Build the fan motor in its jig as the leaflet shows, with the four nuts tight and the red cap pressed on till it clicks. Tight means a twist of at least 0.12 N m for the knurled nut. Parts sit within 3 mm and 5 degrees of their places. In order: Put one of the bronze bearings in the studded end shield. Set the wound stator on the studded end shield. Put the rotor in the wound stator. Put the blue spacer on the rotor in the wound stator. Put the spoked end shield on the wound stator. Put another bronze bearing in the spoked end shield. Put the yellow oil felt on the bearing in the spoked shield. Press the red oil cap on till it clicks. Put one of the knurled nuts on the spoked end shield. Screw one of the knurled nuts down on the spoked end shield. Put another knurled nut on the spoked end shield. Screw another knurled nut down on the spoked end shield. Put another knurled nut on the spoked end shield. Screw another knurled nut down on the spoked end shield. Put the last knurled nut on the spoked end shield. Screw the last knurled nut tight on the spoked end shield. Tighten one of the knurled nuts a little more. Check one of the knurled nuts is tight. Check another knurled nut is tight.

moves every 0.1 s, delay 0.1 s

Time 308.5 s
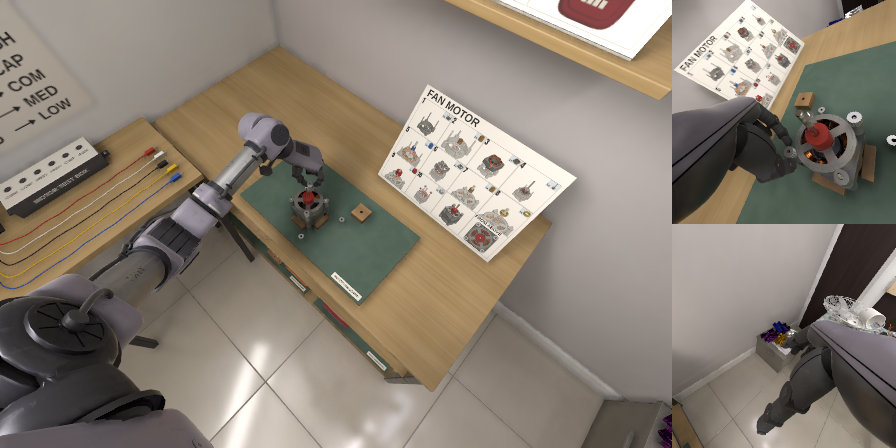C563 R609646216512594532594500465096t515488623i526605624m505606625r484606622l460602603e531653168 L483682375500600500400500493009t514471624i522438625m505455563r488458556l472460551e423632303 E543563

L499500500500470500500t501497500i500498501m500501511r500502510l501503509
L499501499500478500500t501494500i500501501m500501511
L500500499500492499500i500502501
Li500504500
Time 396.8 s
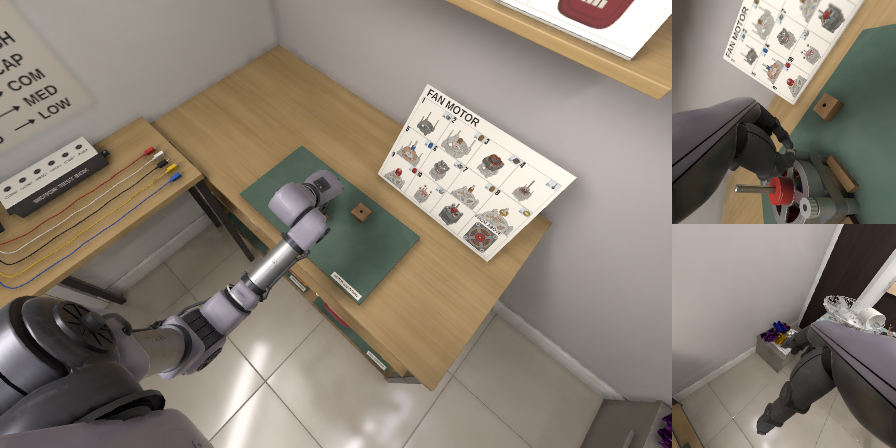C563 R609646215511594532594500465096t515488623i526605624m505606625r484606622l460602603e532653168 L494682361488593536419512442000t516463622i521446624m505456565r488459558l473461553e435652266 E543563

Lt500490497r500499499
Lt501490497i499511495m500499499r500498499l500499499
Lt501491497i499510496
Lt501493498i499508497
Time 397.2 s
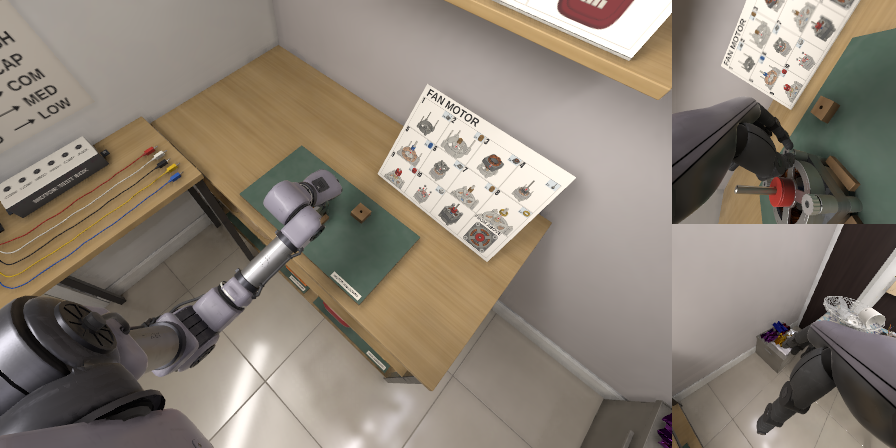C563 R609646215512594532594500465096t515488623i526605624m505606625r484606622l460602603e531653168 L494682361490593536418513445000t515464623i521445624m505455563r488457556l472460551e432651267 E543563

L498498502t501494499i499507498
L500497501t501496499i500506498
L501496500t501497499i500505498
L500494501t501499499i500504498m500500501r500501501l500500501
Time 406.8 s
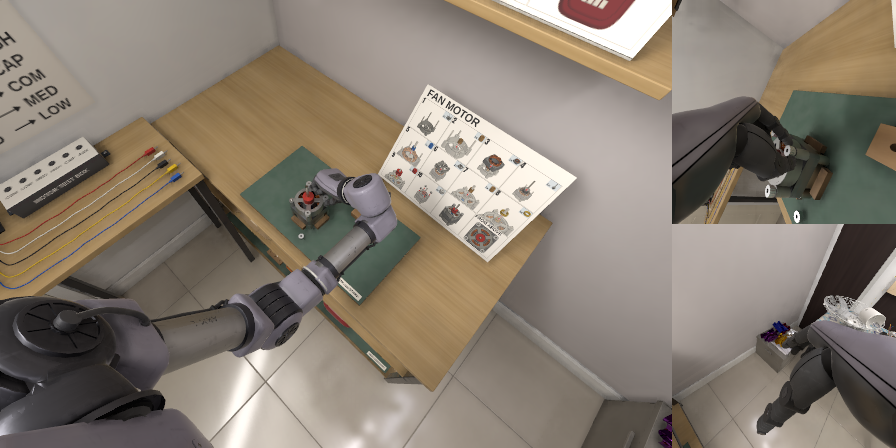C563 R609646216512594532594500465096t515488623i526605624m505606625r484606622l460602603e531653168 L494682362463593498537513408004t515467624i522440626m505457574r489460566l473462559e472643275 E543563

Lt500496498i499508497
Lt502484494i499520492m500500497r500500498l500500498
Lt503474488i497530485r500500497
Lt504471487i498531483m500500497l500500497
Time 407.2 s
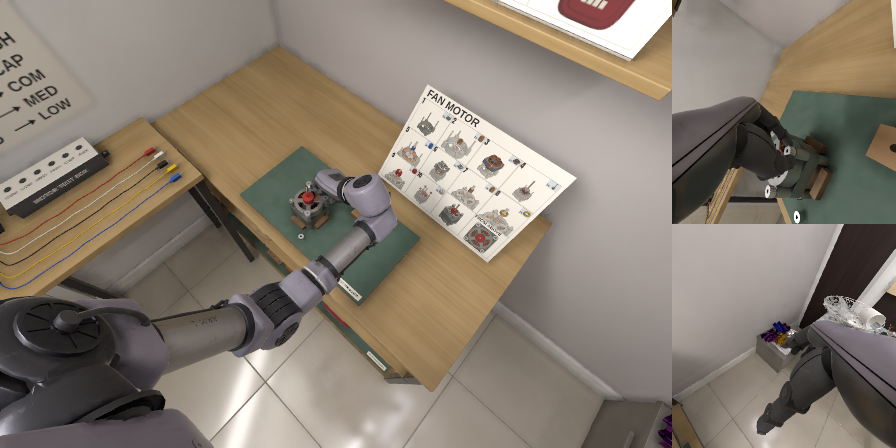C563 R609646216512594532594500465096t515488623i526605624m505606625r484606622l460602603e531653168 L494682362463593498537513408001t514465624i521442625m505457572r489460564l473462558e472643275 E543563

Lt505471487m500500497r500500497
L498500499500505501500m500500497r500500497l500500498
L498500500500511501500i498529484m500500497l500500498
L498500499500514500500t507470486i498528485m500500497r500500497l500500498
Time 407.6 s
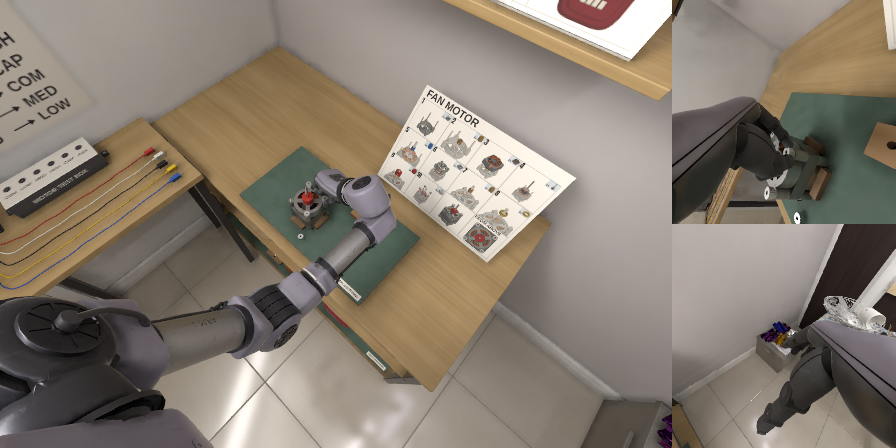C563 R609646216512594532594500465096t515488623i526605624m505606625r484606622l460602603e531653168 L494682362462593501530513405000t513465624i521444625m505457568r489460561l473462555e470644273 E543563

L498500499500514500500
L498500500500514500500t507472488i498527486m500500497r500499497l500499498
L498500500500513500500
L498500500500508500500t506474489i498525487m500500497r500499498l500499498
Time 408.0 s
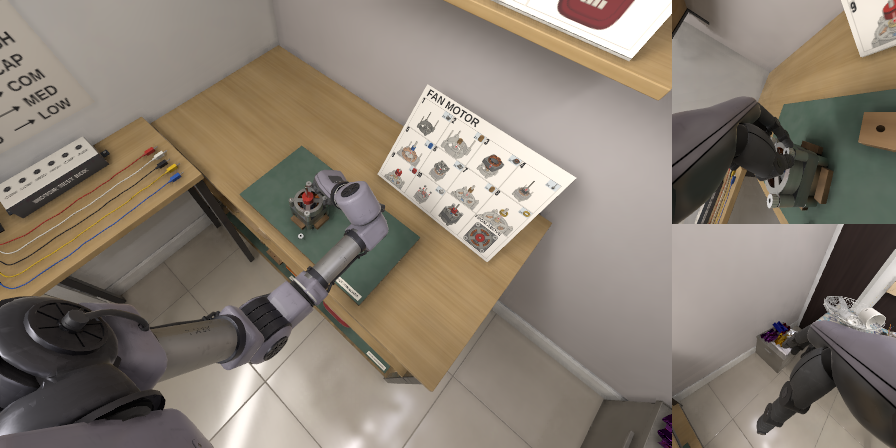C563 R609646216512594532594500465096t515488623i526605624m505606625r484606622l460602603e531653168 L494682362464593508510513401000t513465624i521444625m505456565r488459558l473461553e465647269 E543563

L498500501500504501500t506475490i498524488m500499498r500499499l500499498
L498500501t505477491i498523489r500499499
Li498522490m500499499r500499499l500499499
Lt504483494i499516493
L498500501500500500500t501494498i499506498
Lt500501500i500500499m500501501r500501501l500501501
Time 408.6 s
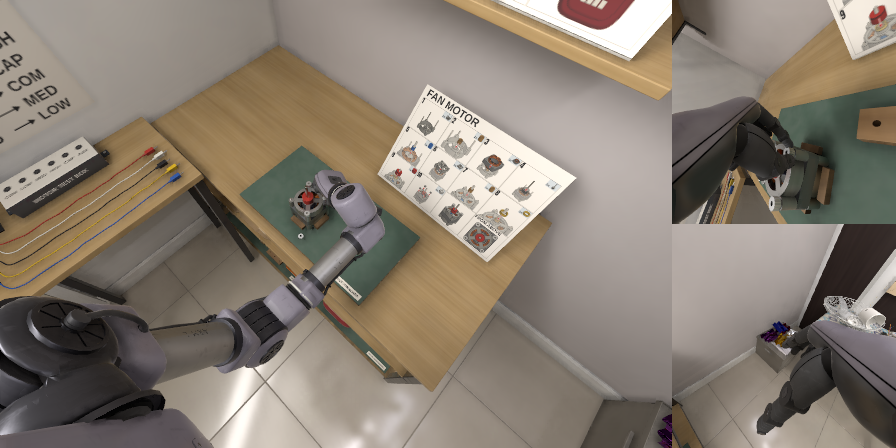C563 R609646216512594532594500465096t515488623i526605624m505606625r484606622l460602603e531653168 L494682362463593509507513401002t514466624i521443625m505455563r488458556l472460551e465648268 E543563

Li500499500
hold
L499500500t500500499i500499500
Lt500502500i500498500
Lt500504500i500495500m500500503r500501503l500501502
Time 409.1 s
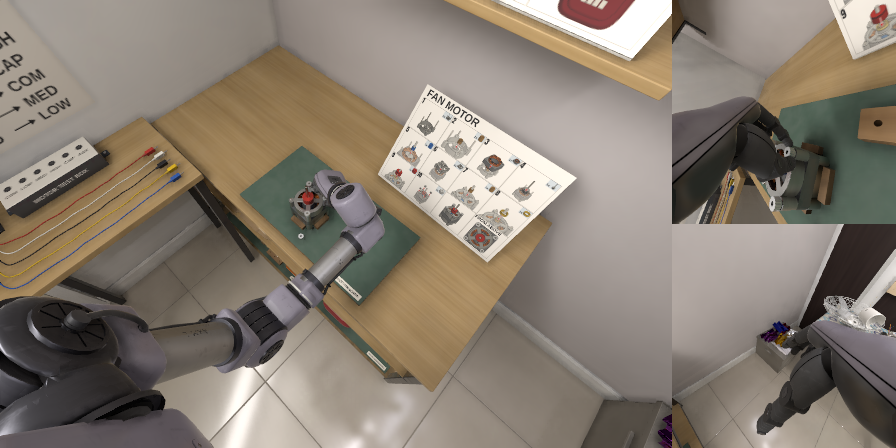C563 R609646216512594532594500465096t515488623i526605624m505606625r484606622l460602603e531653168 L494682362463593509507513401005t514468624i522441625m505456564r488459557l472461552e464648268 E543563

Lt501504501i501494500m500500506r500501505l500501504
Lt501502500i500496500m500501507r500501506l500501505
L500500500500497500500t501500500i500499500m500500506r500500505l500501505
L500500501500483500500m500500505r500500504
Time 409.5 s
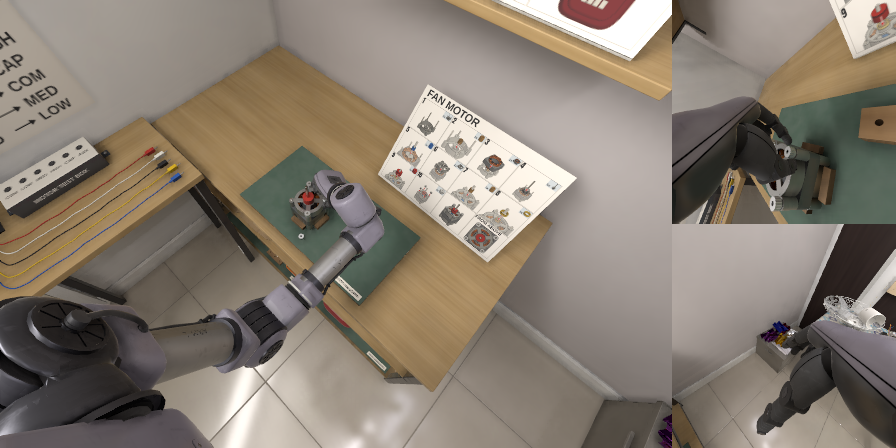C563 R609646216512594532594500465096t515488623i526605624m505606625r484606622l460602603e531653168 L494682362463593509507513401011t515472624i522435625m505457569r489460561l473462556e464648268 E543563

L501500502500470500500t500498500i500501500r500500503l500500502
L502499502500477500500t500496500i499504500l500500501
L501499500500491500500t500496500i499505500
L499501498t500499500i499505500
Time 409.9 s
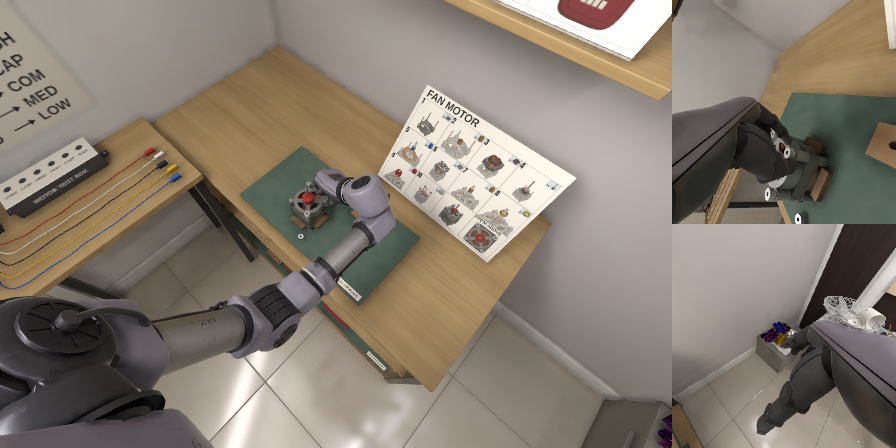C563 R609646216512594532594500465096t515488623i526605624m505606625r484606622l460602603e531653168 L494682362462593499536513408009t515470624i522437626m505457574r489460566l473462559e471644275 E543563

Lt500502500i499505500
Lt501493498i500508497r500500499
Lt502482495i499517493m500500497r500500497l500500498
Lt502480494i499517492
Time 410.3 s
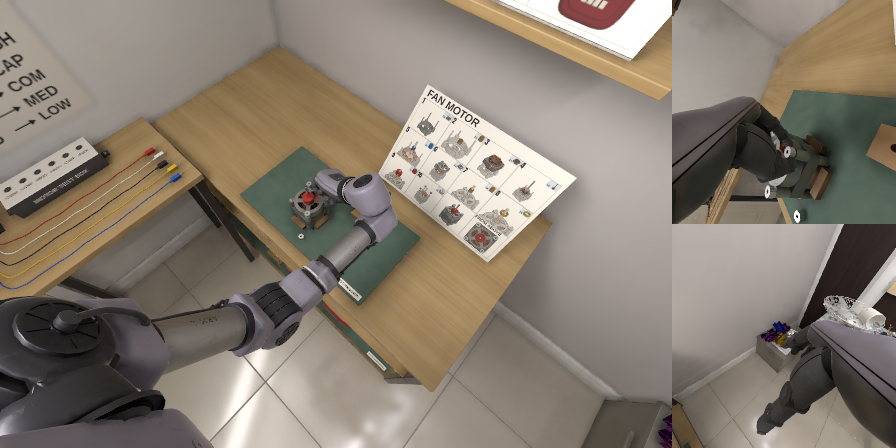C563 R609646216512594532594500465096t515488623i526605624m505606625r484606622l460602603e531653168 L494682362462593498538513408004t515468624i521442625m505457574r489460565l473463559e472643275 E543563

L500500500500501500500t501487496i499512495m500500497r500500497l500500497
L500500500500506500500t502488496m500500497r500500497
L499500499500511500500m500500497l500500498
L499500499500514500500m500500497r500500497l500500498
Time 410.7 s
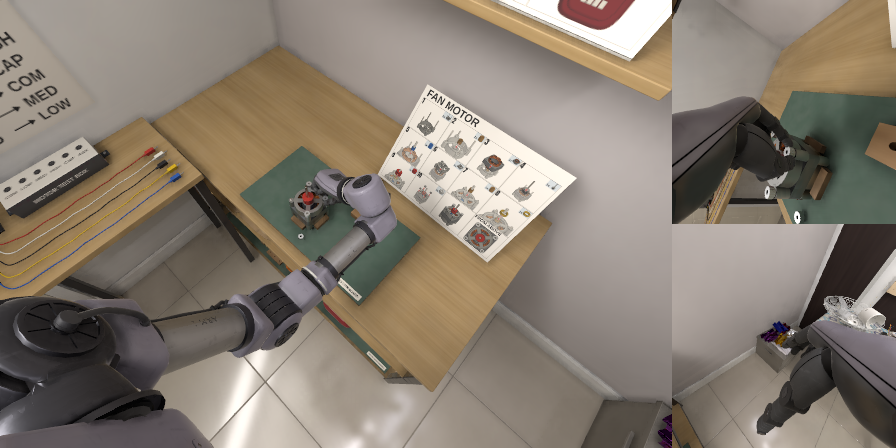C563 R609646216512594532594500465096t515488623i526605624m505606625r484606622l460602603e531653168 L494682362462593500532513406002t514467624i521443625m505457570r489460561l473463556e470645273 E543563

L500500499500514500500
L500500499500514500500m500500497r500499497l500499498
L499500500500513500500t502485495i499516493m500500497l500499498
L499500500t502482494i498519492m500500497r500499498l500499498
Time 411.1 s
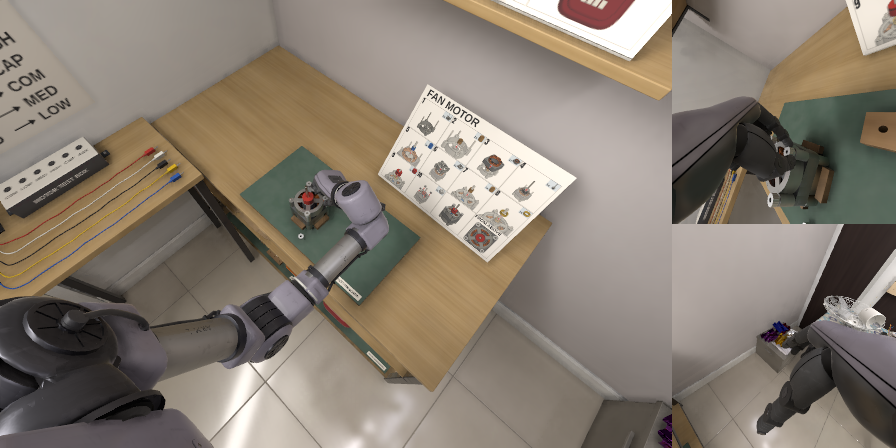C563 R609646216512594532594500465096t515488623i526605624m505606625r484606622l460602603e531653168 L494682362463593507514513402002t515466624i521442625m505457567r488459559l473462554e466647270 E543563

L499500500501502500500t502479492i498521490m500499498r500499498l500499498
Lt503476490i498523488
L498500500500500500500t504473488i498525486m500499499r500499499l500499499
Lt505472488i498526485m500499499l500499499
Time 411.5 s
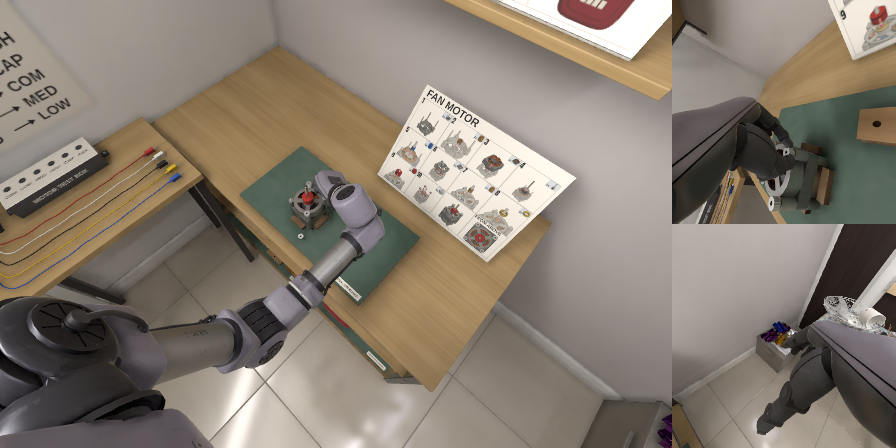C563 R609646216512594532594500465096t515488623i526605624m505606625r484606622l460602603e531653168 L494682362464593510507513401001t514465623i521444625m505456564r488458556l472461552e465648268 E543563

Lt503479492i498520490
Lt501493498i499507498
Lt500501500i500499500m500501501l500501501
hold
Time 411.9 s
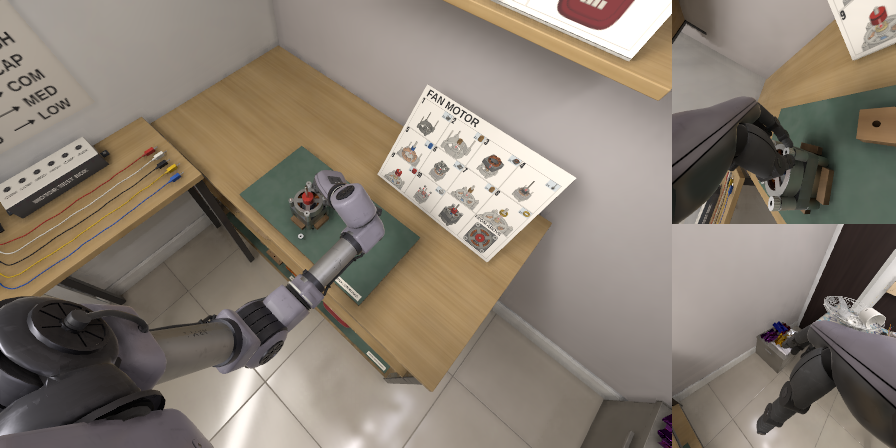C563 R609646216512594532594500465096t515488623i526605624m505606625r484606622l460602603e531653168 L494682362464593510507513401003t514467624i521442625m505455563r488457556l472460551e464648268 E543563

Li500500499
Lt500500499i500500499
Lt500502500i500498500
Lt500502500i500498500
L500500501500497500500t500502500
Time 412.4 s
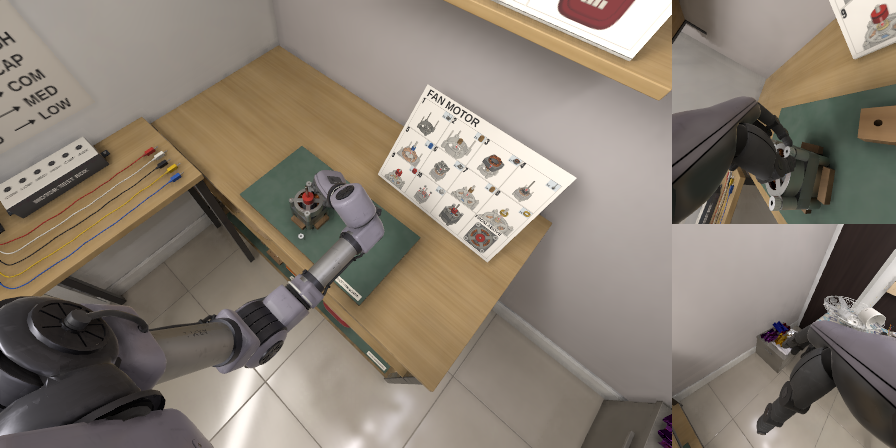C563 R609646216512594532594500465096t515488623i526605624m505606625r484606622l460602603e531653168 L494682362464593509507513401006t514469624i522440625m505456564r488457556l473461552e464648268 E543563

L500500501500483500500t500501500
L501499502500470500500t501500501i500499501m500501511r500503510l500501508
L502499502500477500500t501497501i500502501
Lm500500508l500501506
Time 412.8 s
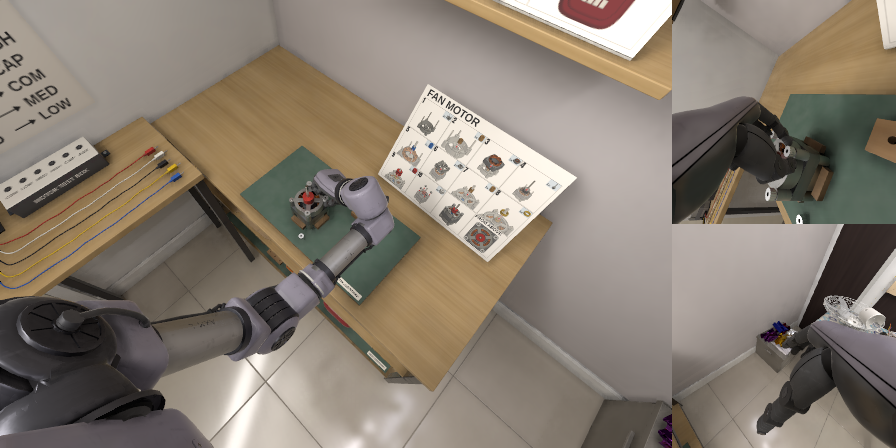C563 R609646216512594532594500465096t515488623i526605624m505606625r484606622l460602603e531653168 L494682362463593499536513408007t515470624i522439626m505457572r489460563l473462558e471644275 E543563

Lt500501500i499505500
Lt501496499i500503499
L500499501500499500500t501485495i499514494m500500498r500499498l500500498
L500500500t502481494i499516493m500500497r500500497
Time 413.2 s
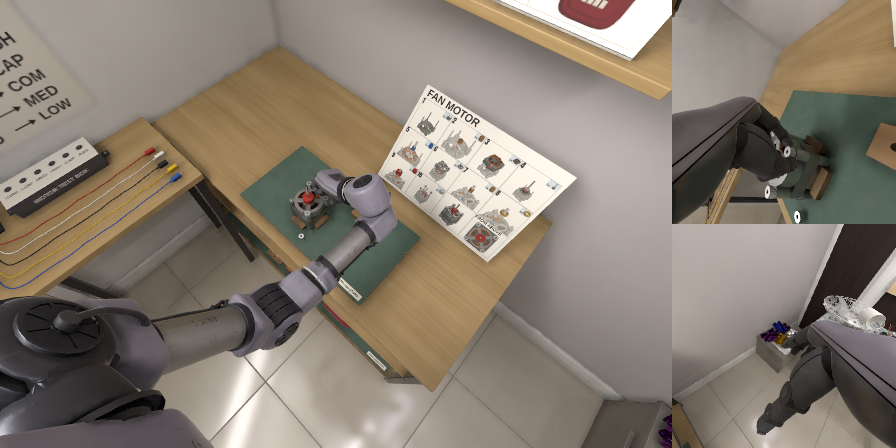C563 R609646216512594532594500465096t515488623i526605624m505606625r484606622l460602603e531653168 L494682362462593498537513408003t515468624i521442625m505457574r489460565l473462559e472643275 E543563

Lt501486496i499512495m500500497r500500497l500500497
L500499500500501500500t502485496i499513495m500500497r500500497
L500500500500506500500t503485495m500500497r500500497l500500498
L500500499500511500500m500500497r500500497l500500498
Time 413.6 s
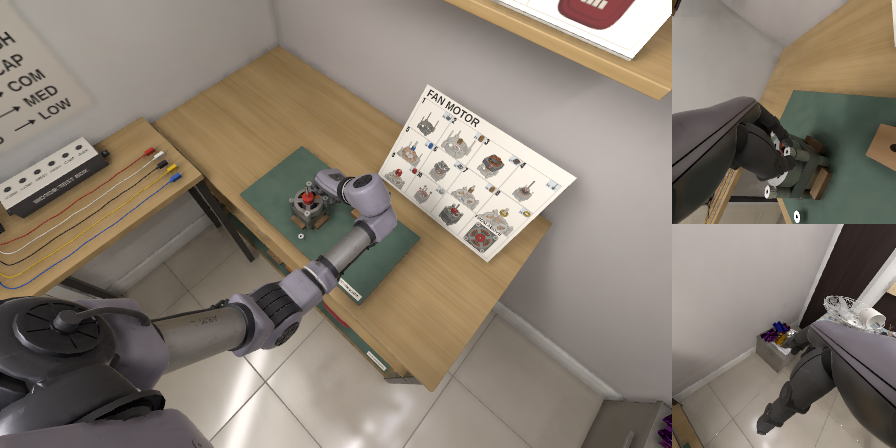C563 R609646216512594532594500465096t515488623i526605624m505606625r484606622l460602603e531653168 L494682362462593499534513407002t514467624i521443625m505457570r489460561l473462556e471644275 E543563

L500500499500514500500
L500500500500514500500t503487496i499513495m500500497r500499497l500500498
L499500500500514500500
L499500500500513500500t502487496m500500497l500499498
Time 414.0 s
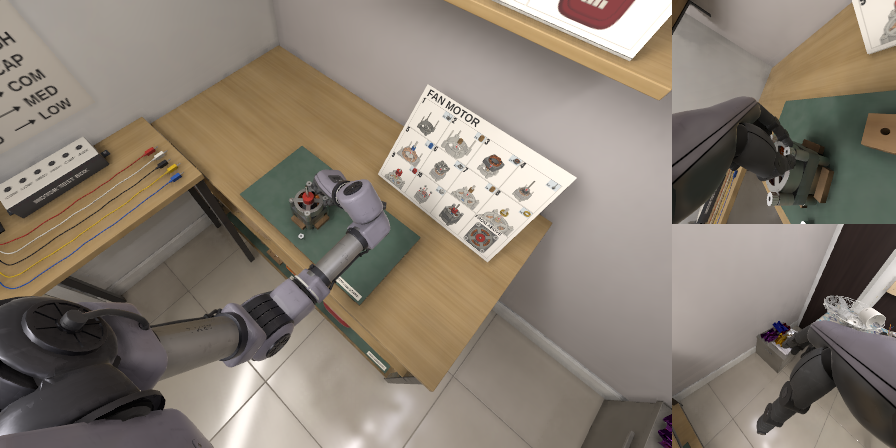C563 R609646216512594532594500465096t515488623i526605624m505606625r484606622l460602603e531653168 L494682362463593507514513402002t515467624i521442625m505457566r488459558l473462554e466647270 E543563

L499500500500508500500t502483494i499516493m500500497r500499499l500499498
Lt502480493i499519491m500499498
Lt502477491i498521489r500499499l500499499
Lt503474489i498523488m500499499r500499499
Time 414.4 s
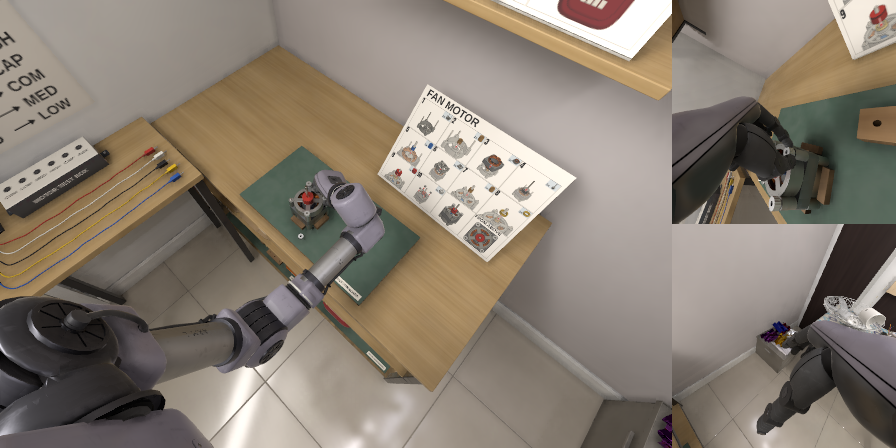C563 R609646216512594532594500465096t515488623i526605624m505606625r484606622l460602603e531653168 L494682362464593509507513401001t515466624i521444625m505456563r488458557l473461552e464648268 E543563

Lt503479492i499519491
Lt501493498i499506498
Lt501501500i500499500m500501501r500501501l500501500
hold
Lt500501500i500499500
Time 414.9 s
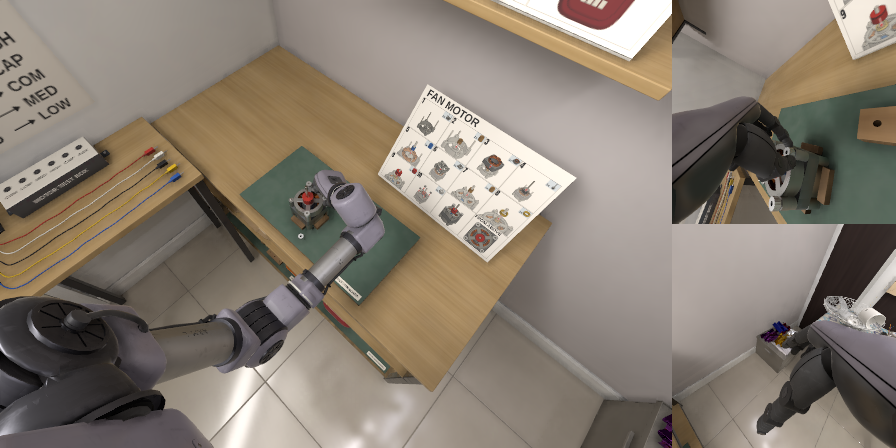C563 R609646216512594532594500465096t515488623i526605624m505606625r484606622l460602603e531653168 L494682362464593509507513401004t515468624i521441625m505456564r488458557l473462551e465648268 E543563

hold
Lt499502500i500498500
Lt499503500i500497500
hold
Lt500501500i500498500m500500502r500501502l500500502
Li500498500m500500506r500501505l500501504
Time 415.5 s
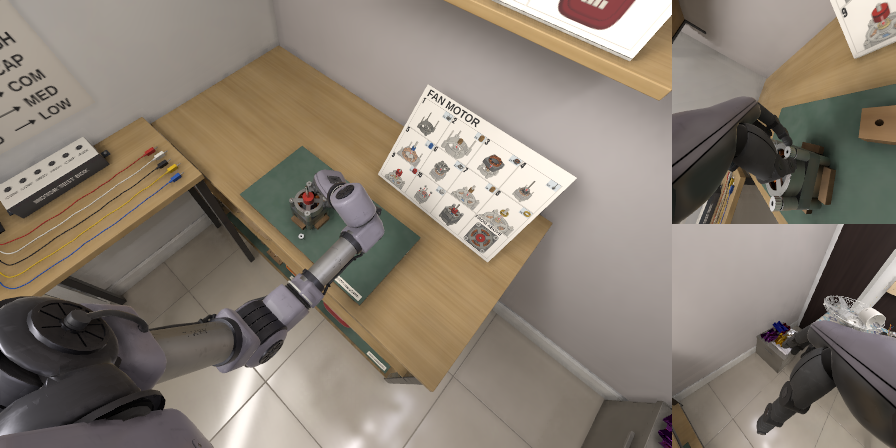C563 R609646216512594532594500465096t515488623i526605624m505606625r484606622l460602603e531653168 L494682362463593509507513401009t514471624i522438625m505456564r488459557l473462552e464648268 E543563

Lm500500506r500501506l500500506
Lm500500506r500501506l500501505
Li500499500m500500505r500500504l500500504
hold
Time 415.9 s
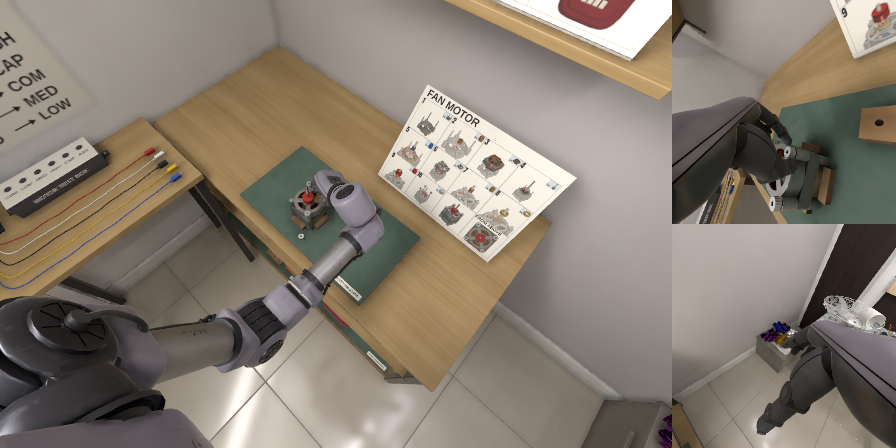C563 R609646216512594532594500465096t515488623i526605624m505606625r484606622l460602603e531653168 L494682362463593509507513401010t514471624i522437625m505457571r489460564l473463558e464648268 E543563

L500498500t500502500i500497500r500500501
L500488499m500500501r500500501
L499477498500499498500
L495469496500494493500t501501500
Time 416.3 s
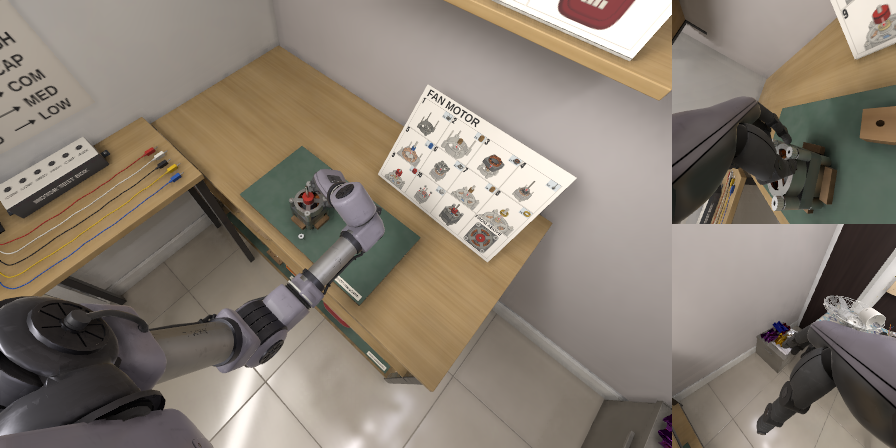C563 R609646216512594532594500465096t515488623i526605624m505606625r484606622l460602603e531653168 L494680362463593509507513401012t514472624i522434625m505457574r489460565l473462559e465648268 E543563

L490466492499490489500
L486466489499488487500
L484471486499488487500
L481479482499487487500
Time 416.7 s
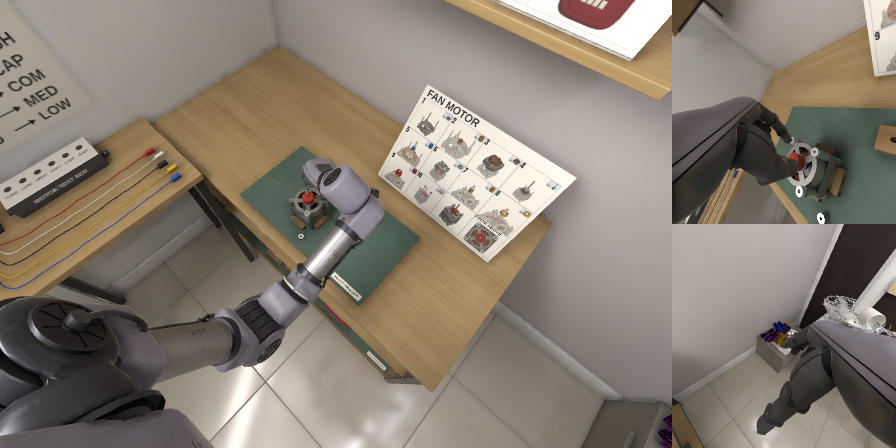C563 R609646216512594532594500465096t515488623i526605624m505606625r484606622l460602603e531653168 L490666358477597505522510403013t515473624i522434625m505457574r489460566l473462559e463648269 E543563

L477488477500487487500
L474497475501488487500
L474505475501488487500
L478514478502488487500
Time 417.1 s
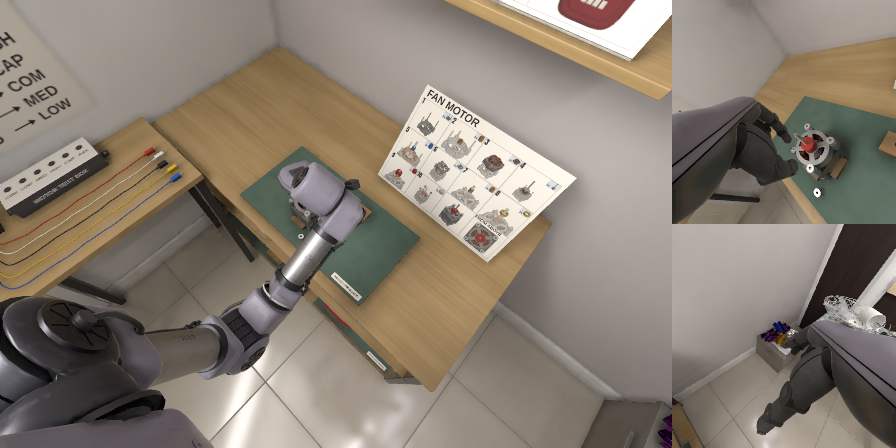C563 R609646216511594532594500465096t515488623i526605624m505606625r484606622l460602603e531653168 L480660348499600504543504410013t515473624i522434625m505457574r489460566l473462559e450652262 E543563

L483523483503488487500
L488532488504488487500
L491538491505488487500
L493540492506488488500
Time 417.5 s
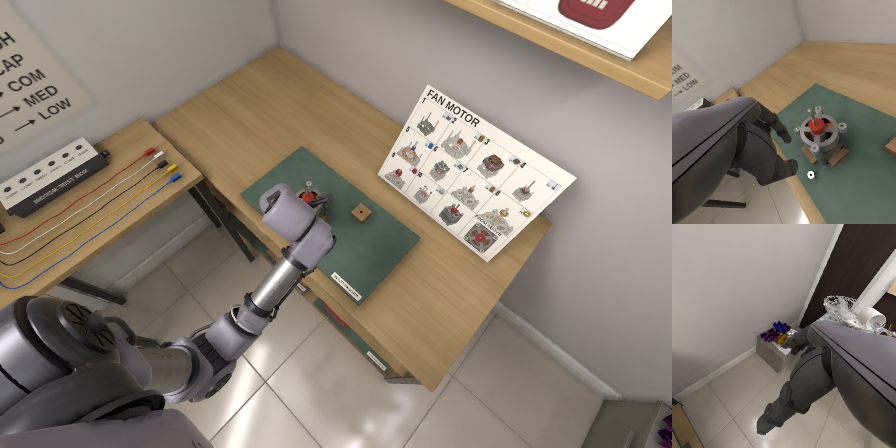C563 R609646216511594532594500465096t515488623i526605624m505606625r484606622l460602603e531653168 L474671341518598511559498419013t515473624i522434625m505457574r489460566l473462559e437653250 E543563

L493540492506488488500
L493540492505488487500
L493538493505489487500
L496524496503493492500
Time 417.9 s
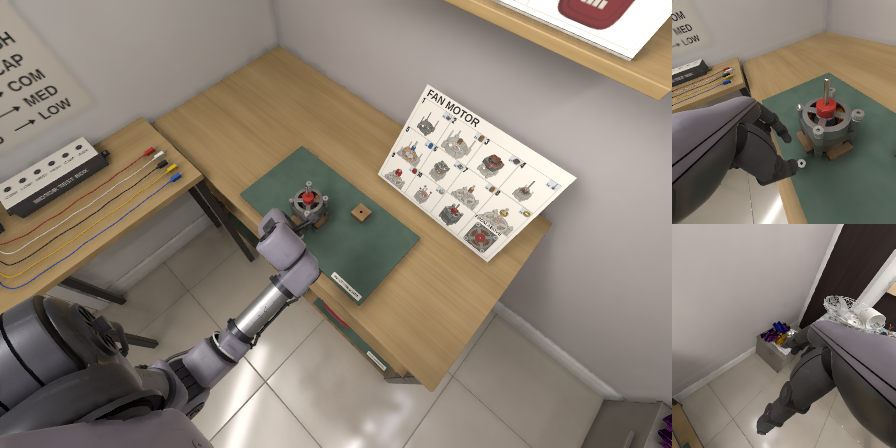C563 R609646216512594532594500465096t515488623i526605624m505606625r484606622l460602603e531653168 L472689338533592523572492431013t515473624i522434625m505457574r489460566l473462559e428652241 E543563

L499507499
hold
L500500500
L500502500
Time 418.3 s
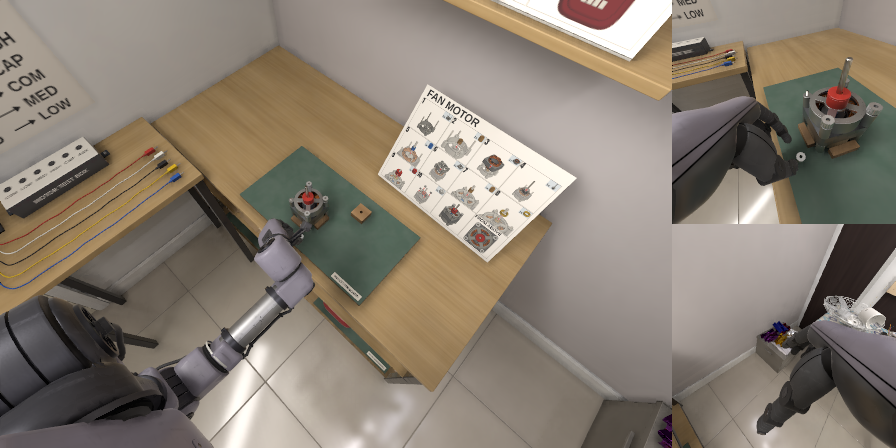C563 R609646216512594532594500465096t515488623i526605624m505606625r484606622l460602603e531653168 L471693338536590526574490433013t515473624i522434625m505457574r489460566l473462559e428652240 E543563

L502509503
L505515506
L505516506
L505514504
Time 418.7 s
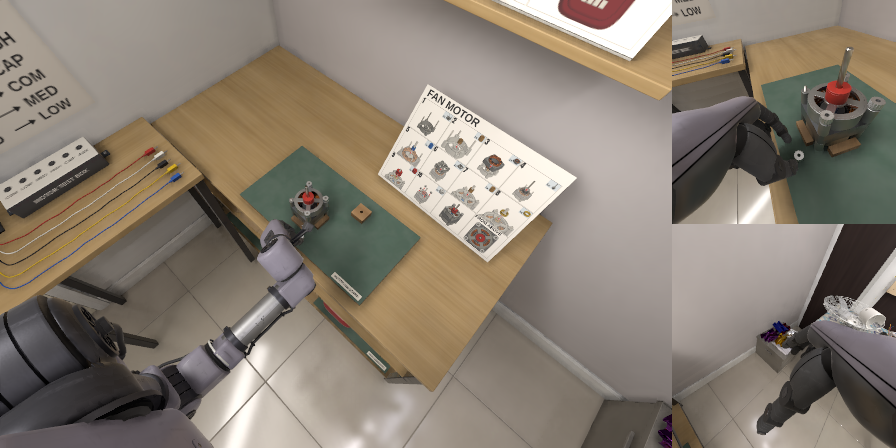C563 R609646216512594532594500465096t515488623i526605624m505606625r484606622l460602603e531653168 L472696339536590526574490433013t515473624i522434625m505457574r489460566l473462559e429652241 E543563

L504511503
L504509503
hold
hold
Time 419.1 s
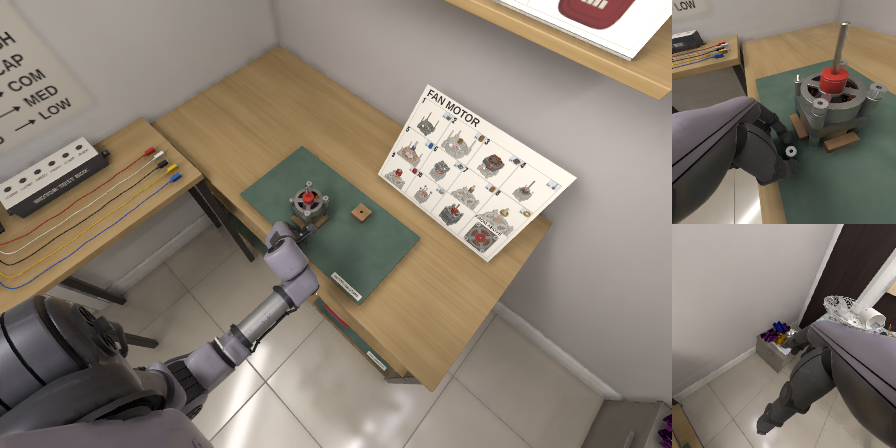C563 R609646216512594532594500465096t515488623i526605624m505606625r484606622l460602603e531653168 L474702341536590526574490433013t515473624i522434625m505457574r489460566l473462559e431653243 E543563

L500501499i500500501
hold
Lt500499501i500499501
Lt500496500i500502500
Lt500495500i500505500
Lt500495500
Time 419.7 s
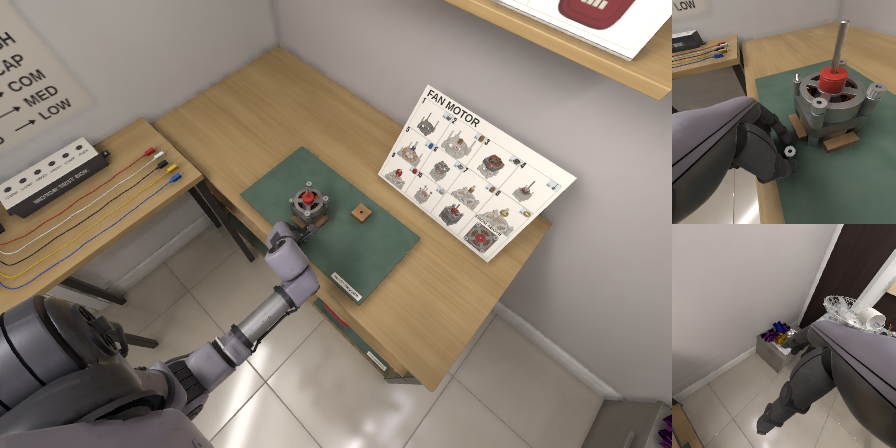C563 R609646216512594532594500465096t515488623i526605624m505606625r484606622l460602603e531653168 L474701341536590527574490433010t515470624i522435626m505457574r489460566l473462559e431653243 E543563

Lt500496500i500506500
Lt500496500i500507499
Lt499495500i499507499
hold
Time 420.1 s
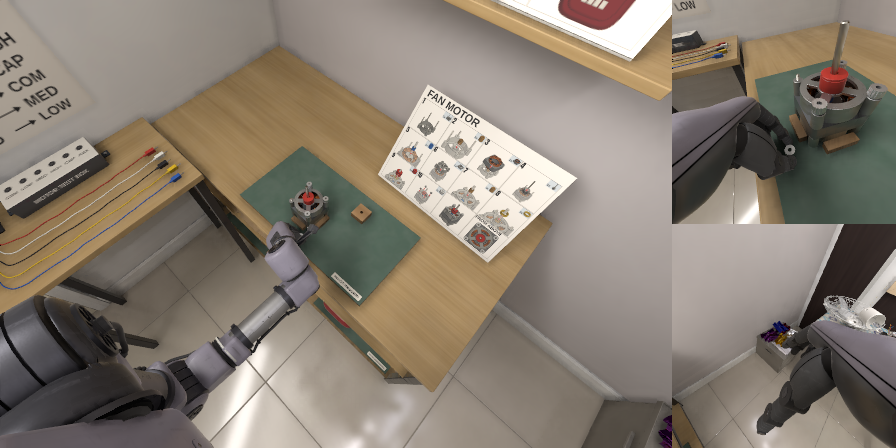C563 R609646216512594532594500465096t515488623i526605624m505606625r484606622l460602603e531653168 L474701341535590527574491433004t515466625i522439626m505457574r489460566l473462559e431653243 E543563

Lt500497499i499506498m500500499
Lt501495498i499507497m500500497r500500497l500500498
L500502499500500500500
Lm500500497r500500497l500500497
